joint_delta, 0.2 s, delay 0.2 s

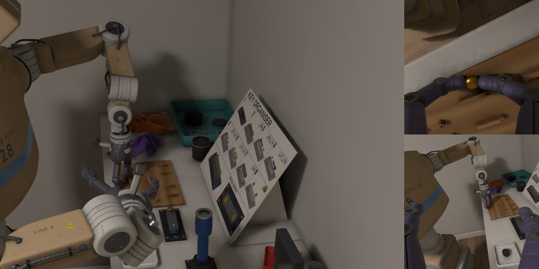R joints 78 50 -66 82 -58 70 153, 384 -161 1132, -29 95 -7, 91 26 -33, 126, tips 0 -74 146, 0 74 147. L joints 102 48 -125 127 -64 -10 66, 289 310 826, 0 1 -100, 15 99 0, 14, tips 0 16 130, 0 -14 130. Torso joints 485. Base. Camera 587 -1134 1716, -4 90 -44, 100 6 3

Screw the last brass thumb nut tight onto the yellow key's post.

L498500499499501499499486t500498499i500504499 B500500500
